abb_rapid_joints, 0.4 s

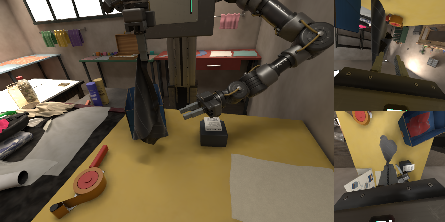R joints 117 4 -109 96 -71 24 85, 498 -35 1253, 0 0 -100, -99 -13 0, 2. L joints 46 46 -101 105 19 3 -131, 475 81 1034, 44 -87 -21, 89 45 0, 30. Torso joints 944. Base. Camera 957 141 1366, -81 -22 -54, -20 98 -8
T_ROB_R: MoveAbsJ [116.6,4.0,-108.6,96.4,-70.6,24.5,84.9], vmax, fine, tool0;
T_ROB_R: g_MoveTo 1.9;
T_ROB_L: MoveAbsJ [46.3,45.6,-100.7,104.9,19.0,3.3,-130.7], vmax, fine, tool0;
T_ROB_L: g_MoveTo 30.4;
Set_torso [944.0];
Set_base [0.0,0.0,0.0];

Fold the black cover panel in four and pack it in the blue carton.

T_ROB_R: MoveAbsJ [117.8,3.6,-110.5,96.8,-68.3,25.4,98.3], vmax, fine, tool0;
T_ROB_R: g_MoveTo 0.2;
T_ROB_L: MoveAbsJ [39.2,41.4,-100.0,109.8,31.1,-11.9,-138.1], vmax, fine, tool0;
